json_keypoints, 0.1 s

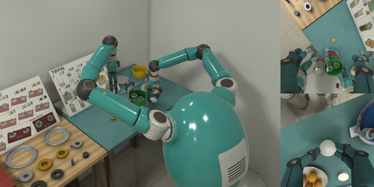R 490 -105 907, 0 0 -100, 11 99 0, 36, tips 0 -26 145, 12 28 146, -12 25 146. L 464 203 1148, 1 0 -100, 90 -43 1, 126, tips 0 75 146, 12 -74 147, -12 -74 147. Base. Camera -634 823 1945, 66 -49 -57, -59 -81 0
{"right": {"points": [490.4, -104.9, 1027.3, 486.9, -132.8, 907.3, 493.1, -77.4, 907.2], "thumb": [0.0, -25.9, 145.1], "index": [11.5, 28.5, 146.1], "middle": [-11.5, 25.4, 145.9]}, "left": {"points": [462.4, 203.2, 1268.5, 529.7, 171.7, 1149.3, 397.7, 234.3, 1147.7], "thumb": [0.0, 75.3, 145.6], "index": [11.5, -73.9, 146.7], "middle": [-11.5, -73.6, 146.6]}, "base": [0.0, 0.0, 0.000]}

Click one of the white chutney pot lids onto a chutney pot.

{"right": {"points": [455.2, -105.9, 1071.6, 452.4, -126.8, 951.7, 456.6, -85.9, 951.5], "thumb": [0.0, -13.9, 141.9], "index": [11.5, 16.1, 143.2], "middle": [-11.5, 18.2, 144.6]}, "left": {"points": [462.1, 203.2, 1268.6, 529.4, 171.7, 1149.4, 397.4, 234.3, 1147.8], "thumb": [0.0, 74.6, 145.4], "index": [11.5, -73.1, 146.6], "middle": [-11.5, -73.7, 146.5]}, "base": [-0.2, 0.0, 0.000]}
